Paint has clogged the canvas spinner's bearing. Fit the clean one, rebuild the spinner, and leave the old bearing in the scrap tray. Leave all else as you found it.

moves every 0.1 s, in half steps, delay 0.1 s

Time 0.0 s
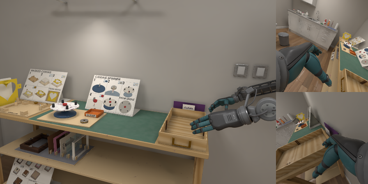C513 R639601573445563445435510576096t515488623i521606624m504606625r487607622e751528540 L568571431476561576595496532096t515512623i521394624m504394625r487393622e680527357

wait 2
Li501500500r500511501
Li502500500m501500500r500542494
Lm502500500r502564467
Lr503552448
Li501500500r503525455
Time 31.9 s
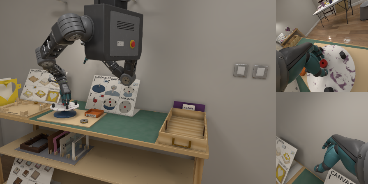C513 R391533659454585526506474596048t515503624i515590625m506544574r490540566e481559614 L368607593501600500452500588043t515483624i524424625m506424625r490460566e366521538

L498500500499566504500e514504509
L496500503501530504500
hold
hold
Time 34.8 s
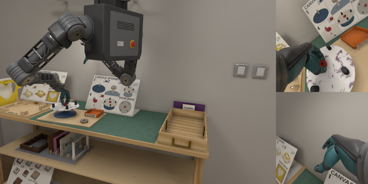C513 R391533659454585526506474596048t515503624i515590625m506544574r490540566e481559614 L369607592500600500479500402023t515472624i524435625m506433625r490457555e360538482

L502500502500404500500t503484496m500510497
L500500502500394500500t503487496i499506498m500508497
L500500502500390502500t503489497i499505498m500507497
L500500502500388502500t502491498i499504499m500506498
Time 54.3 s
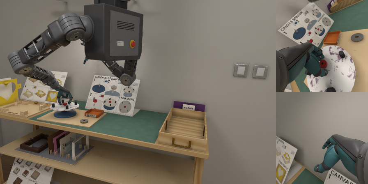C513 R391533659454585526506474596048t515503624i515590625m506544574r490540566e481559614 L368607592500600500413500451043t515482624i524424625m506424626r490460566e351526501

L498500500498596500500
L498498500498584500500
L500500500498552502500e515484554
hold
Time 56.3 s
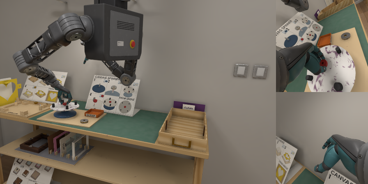C513 R390533659454585526506474596048t515503624i515590625m506544574r490540566e481559614 L368607592499600499413499452022t514471624i524434625m506435624r490460560e351526499

L504498499502412500500t504482494i498508498m500508497e492498432
L504498501502418500500t504486496i499507498m500506498r500499498e516524436
L506496501504420497500t503488497i499506498m500505498r500499498e543556438
L504496501502420500500t503489497m500504498e554566446
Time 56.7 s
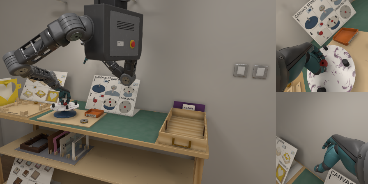C513 R390533659454585526506474596048t515503624i515590625m506544574r490540566e481559614 L368607592499600499453499412023t514472624i523433625m506434625r490459558e351528488

L504498501500416500500t503488497i499505499m500505498r500499499
L505498503502412500500t504486496i499507498m500506498
L503496504502408502500t504481494i499509497m500509497
L503496504502400502500t504480494i499510497
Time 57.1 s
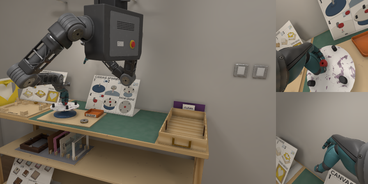C513 R390533659454585526506474596048t515503624i515590625m506544574r490540566e481559614 L368606592501600499520499402023t514472624i523433625m506434625r490457556e367544480

L503498504502394502500t504479493i499511497m500510496
L500498502500390502500t504478493
L500500502500390502500e588544570
L500500502500392502500m500509497e568526582
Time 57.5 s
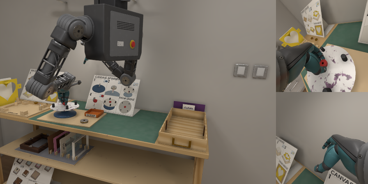C513 R391533659454585526506474596048t515503624i515590625m506544574r490540566e481559614 L369606592501600500577499436022t515472624i524433625m506435624r490457556e383555485

L498500502500396502500t503479493
L499498504498404502500
L498498502498418502500t503480494i499509498m500508498e549500582
L498494502500438502500t503481495m500507498
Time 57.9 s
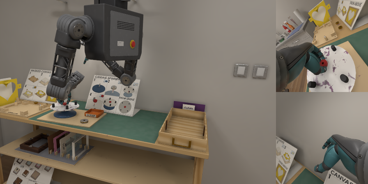C513 R391533659454585526506474596048t515503624i515590625m506544574r490540566e481559614 L369606593501600500599499514022t515472624i524433625m506435625r490457556e399559506

L498490500500454502500t503482495e505490544
L498488502498466500500t502483495i499508498m500506497e484486534
L498488502498476500500t501486496i499507498m500506498e478488525
L500488500500486500500t501488496i499506498m500505498e482492512
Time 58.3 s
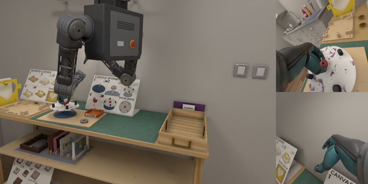C513 R391533659454585526506474596048t515503624i515590625m506544574r490540566e481559614 L368605593500600500590500544023t516472624i524433625m506435625r490457556e398557513

L500490500t501488497e486494503
hold
L500498500t501485496i498508498m500507498
Lt502482495i498509498m500507497
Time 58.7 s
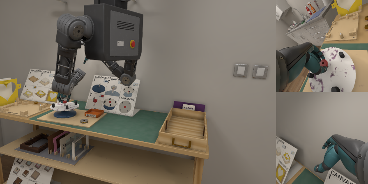C513 R391533659454585526506474596048t515503624i515590625m506544574r490540566e481559614 L368603593500600500588500547023t515472624i524433625m506435625r490457556e396556514

Li499510498m500508497
L502494500
L503480495t501483495
L511470483500502500500t501485496i498509498m500507498
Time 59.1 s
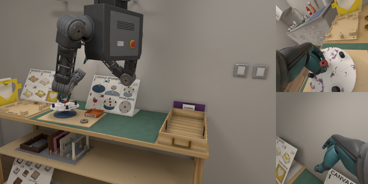C513 R391533659454585526506474596048t515503624i515590625m506544574r490540566e481559614 L369602593500600500588500547023t516471624i524433625m506435625r490457556e396556513

L527476464t501486496i498508498m500506498e521516465
L546486444t501487496e559528449
L557496427498502500500t501488497i499507498m499506498e583530434
L561500420m499505498e581524424
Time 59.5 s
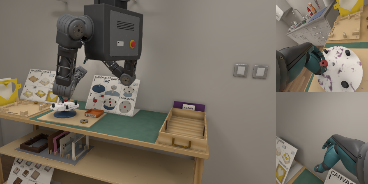C513 R390533659454585526506474596048t515503624i515590625m506544574r490540566e481559614 L374597586500600500589500547023t516472624i523433626m507435625r490457556e402559507

L561504418498502500500e570514421
L556516425500502500500m500505498e554506424
L545542442500502500500
L529564461t501487496
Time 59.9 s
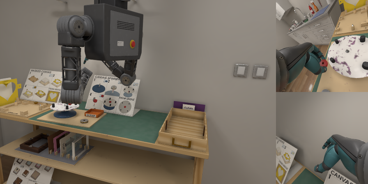C513 R391533659454585526506474596048t515503624i515590625m506544574r490540566e481559614 L388600567500600500589500545023t515472624i524433625m506435625r490457556e419563486

L513572483498502500500
L504568497
L500556500500502500500t500485496i499508498m500506498
L500546500t501484496i499509498m500507498
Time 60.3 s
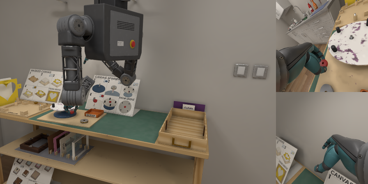C513 R391533659454585526506474596048t515503624i515590625m506544574r490540566e481559614 L391614564500600499590501544023t515472624i524433625m506435625r490457556e421563484

L500538500t501483495
L500534500t501484495
L500528500t501486496
L500522500t501487497i499508498m500506498e494502501
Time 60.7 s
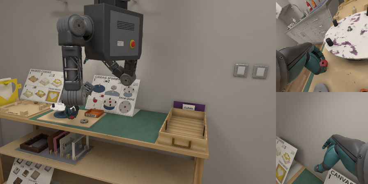C513 R391533659454585526506474596048t515503624i515590625m506544574r490540566e481559614 L391622564500600500590500543023t515471624i524433626m506434625r490457556e421563484

Lt501488497
Li499507498
Lt501488497m500505498
Lt501489497i499506498
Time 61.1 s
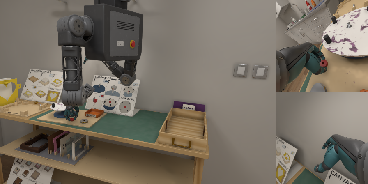C513 R391533659454585526506474596048t515503624i515590625m506544574r490540566e481559614 L391624564500600500590500543023t515472624i524433625m506434625r490457556e420563485

Lt501493499i499504499m500503499
Lt500499500i500501500m500501500
Lt500502500i500498500m500498500
L500502500t500503500i500496500m500496500
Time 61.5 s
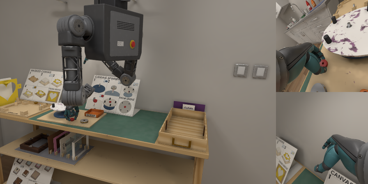C513 R391533659454585526506474596048t515503624i515590625m506544574r490540566e481559614 L391624564500600500590500543025t515474624i524432626m506434626r490457556e420563485

L500494500t500507500i500492500m500491500r500501501
L500476498502500500500t500509500i500493500m500491500r500501505
L499460494505498497500t500507500r500502506
L499454486510494490500t500503500m500498500r500502506
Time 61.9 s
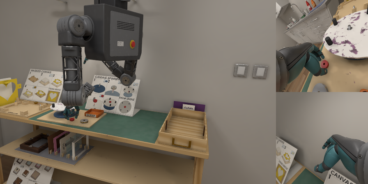C513 R391533659454585526506474596048t515503624i515590625m506544574r490540566e481559614 L391621564500600501590499543041t515481624i524425625m506425626r490459559e420563484

L500456478517490484500r500501505
L498462472523488481500
L498468468526486478500r500500502e511488443
L496470468526484478500r500500501
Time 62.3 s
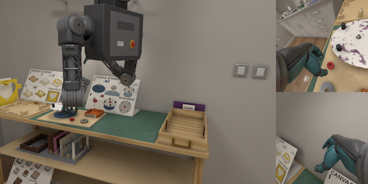C513 R391533659454585526506474596048t515503624i515590625m506544574r490540566e481559614 L391611558514597518584479550043t514482624i524424625m506424626r490460565e423561472

L492472469526486478500r500500501
L487480474526486478500
L478488482526486478500
L468496492526486478500
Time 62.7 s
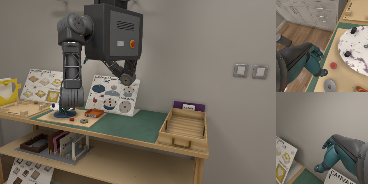C513 R391533659454585526506474596048t515503624i515590625m506544574r490540566e481559614 L389607554525590536575459552043t514482624i524424625m506424626r490460566e426559464

L462500495526486478500
L458502496526486478500e495496487
L457504499526486478500e492498491
L455506499526486478500
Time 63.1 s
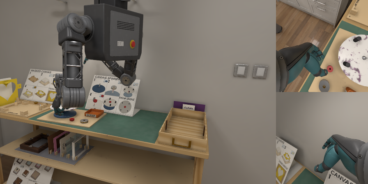C513 R391533659454585526506474596048t515503624i515590625m506544574r490540566e481559614 L380606554535574558559435548043t514482624i524424625m506424626r490460566e426557460

L457506501526486478500
L457506501526486478500
L457506501526484478500
L459506498526484478500
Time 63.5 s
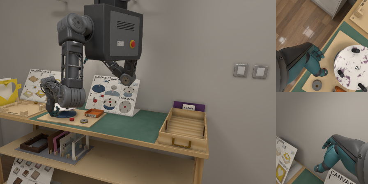C513 R391533659454585526506474596048t515503624i515590625m506544574r490540566e481559614 L372607555538557572544420540043t514482624i524424625m506424626r490460566e426557460

L459506498527486480500
L459506500527486480500
L460508502526486478500
L466510505526486478500e482504512
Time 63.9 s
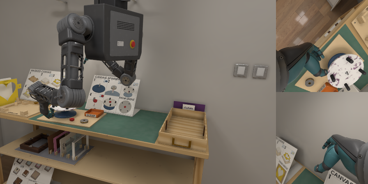C513 R391533659454585526506474596048t515503624i515590625m506544574r490540566e481559614 L364607555537535586526407527043t514482624i524424625m506424626r490460566e424558463

L475512509526486478500e480502502
L486518513525486481500e486502501
L498522519521488483500e498504511
L506520519517490484500e503504514
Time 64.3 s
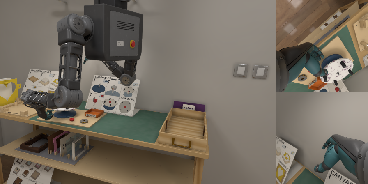C513 R391533659454585526506474596048t515503624i515590625m506544574r490540566e481559614 L359610558531513594510401510043t514482624i524424625m506424626r490460566e421559465

L507516517514492487500e497500507
L504512511511494492500e493498497
L501508506507496494500e493498495
L503504504504498497500e497500496
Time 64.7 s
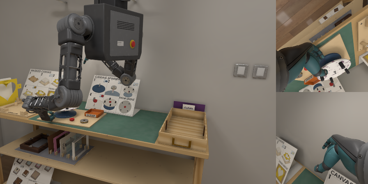C513 R391533659454585526506474596048t515503624i515590625m506544574r490540566e481559614 L360612561527501596501400501043t514482624i524424625m506424626r490460566e420559466

L502502502
hold
hold
L505500515t501490500i500510500m500505500
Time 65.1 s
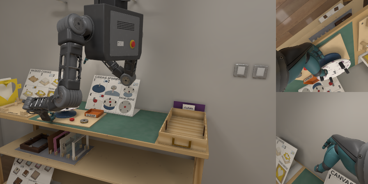C513 R391533659454585526506474596048t515503624i515590625m506544574r490540566e481559614 L360613562526500596500400500043t514482624i524424625m506424626r490460566e420559466

L511502533i500511500
L513500544t500495500i500505500m500505500e490504512
L511500543t500496500i500503500m500506500e480502504
L507500533m500505500e485502505
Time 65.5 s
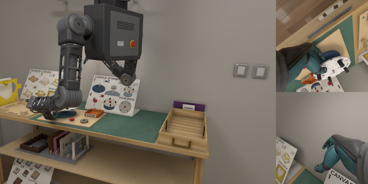C513 R391533659454585526506474596048t515503624i515590625m506544574r490540566e481559614 L362613569526500596500400500028t515474624i524433625m506430626r490460566e419560468

L508500527t500494499i499505499m500503499r500500499e494502509
L506500517t500499500i500501500m500501500r499500500
Lm500501500r500500501
Lr500500501
